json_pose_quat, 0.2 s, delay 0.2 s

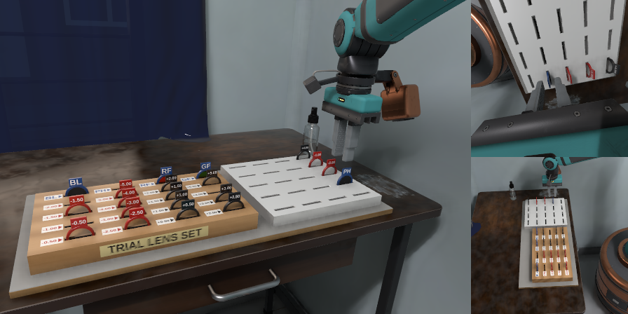R 606 -161 100, 0 1 -100, 100 1 0, 22. Camera 68 317 338, 85 -39 -35, -40 -92 4
{"arm": {"position": [0.606, -0.161, 0.100], "rotation": [0.001, -0.703, -0.711, -0.004], "gripper": 0.022}}

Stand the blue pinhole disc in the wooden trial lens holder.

{"arm": {"position": [0.602, -0.176, 0.091], "rotation": [-0.001, -0.703, -0.712, 0.000]}}
